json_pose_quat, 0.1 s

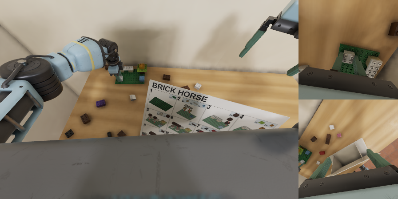R 399 -340 351, 0 0 -100, -65 -76 0, 110. L 653 165 27, 0 -2 -100, 100 -6 0, 31. Base. Head -3 60. Camera 181 -4 550, 50 -3 -87, -5 -100 0
{"right": {"position": [0.399, -0.340, 0.351], "rotation": [0.001, -0.939, 0.344, -0.002], "gripper": 0.110}, "left": {"position": [0.653, 0.165, 0.027], "rotation": [0.007, 0.727, 0.687, -0.006], "gripper": 0.031}, "base": [0.000, 0.000, 0.000], "head": [-0.052, 1.052]}

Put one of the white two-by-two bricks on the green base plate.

{"right": {"position": [0.400, -0.340, 0.352]}, "left": {"position": [0.653, 0.165, 0.026], "gripper": 0.000}}
